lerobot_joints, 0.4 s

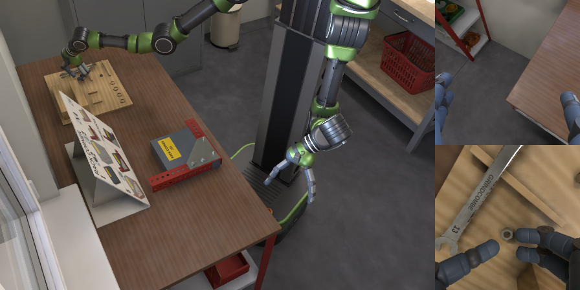R joints 52 41 52 -13 -55 -159, 487 -778 20, 0 0 -100, -35 94 0, 16, tips 0 -17 129, 12 16 131, -12 16 130. L joints 28 3 134 49 -108 80, 512 336 192, 62 16 -77, 12 -99 -11, 126, tips 0 75 145, 12 -74 147, -12 -74 147. Torso joints 597. Base. Camera 1267 600 1229, -54 -39 -74, -63 78 4
{"right_j1.pos": 52.2, "right_j2.pos": 41.4, "right_j3.pos": 51.9, "right_j4.pos": -13.1, "right_j5.pos": -55.3, "right_j6.pos": -159.1, "right_grip.pos": 13, "right_thumb_x.pos": 0.0, "right_thumb_y.pos": -17.3, "right_thumb_z.pos": 129.2, "right_index_x.pos": 11.5, "right_index_y.pos": 16.4, "right_index_z.pos": 130.7, "right_middle_x.pos": -11.5, "right_middle_y.pos": 16.1, "right_middle_z.pos": 130.5, "left_j1.pos": 28.1, "left_j2.pos": 3.1, "left_j3.pos": 133.9, "left_j4.pos": 48.5, "left_j5.pos": -107.9, "left_j6.pos": 80.3, "left_grip.pos": 100, "left_thumb_x.pos": 0.0, "left_thumb_y.pos": 75.2, "left_thumb_z.pos": 145.4, "left_index_x.pos": 11.5, "left_index_y.pos": -74.1, "left_index_z.pos": 146.5, "left_middle_x.pos": -11.5, "left_middle_y.pos": -74.1, "left_middle_z.pos": 146.5, "t1.pos": 597.2, "forward.pos": 0.0, "left.pos": 0.0, "turn_left.pos": 0.0}

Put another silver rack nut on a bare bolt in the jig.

{"right_j1.pos": 52.2, "right_j2.pos": 41.6, "right_j3.pos": 50.2, "right_j4.pos": -13.4, "right_j5.pos": -53.7, "right_j6.pos": -158.5, "right_grip.pos": 13, "right_thumb_x.pos": 0.0, "right_thumb_y.pos": -17.4, "right_thumb_z.pos": 130.0, "right_index_x.pos": 11.5, "right_index_y.pos": 16.2, "right_index_z.pos": 130.7, "right_middle_x.pos": -11.5, "right_middle_y.pos": 16.5, "right_middle_z.pos": 130.6, "left_j1.pos": 28.1, "left_j2.pos": 3.0, "left_j3.pos": 133.9, "left_j4.pos": 48.6, "left_j5.pos": -107.9, "left_j6.pos": 80.3, "left_grip.pos": 100, "left_thumb_x.pos": 0.0, "left_thumb_y.pos": 75.2, "left_thumb_z.pos": 145.4, "left_index_x.pos": 11.5, "left_index_y.pos": -74.1, "left_index_z.pos": 146.5, "left_middle_x.pos": -11.5, "left_middle_y.pos": -74.1, "left_middle_z.pos": 146.5, "t1.pos": 597.2, "forward.pos": 0.0, "left.pos": 0.0, "turn_left.pos": 0.0}
